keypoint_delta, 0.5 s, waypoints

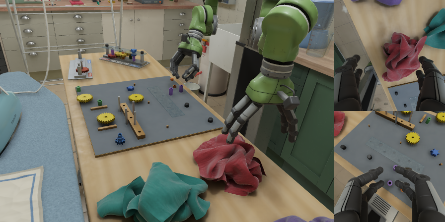R 73 369 937, -30 81 -50, -86 0 52, 25, tips 18 -21 147, 18 21 147, -18 21 147, -18 -21 147. L 231 332 493, 0 100 0, -100 0 -9, 126, tips 18 74 147, 18 -74 147, -18 -74 147, -18 74 147. Base. Camera 454, 2 49 87, 100 -4 0

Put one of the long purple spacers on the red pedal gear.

R501535499502500499495499505t500500501i500500500m500500500r500500500 L500500500 B500500500
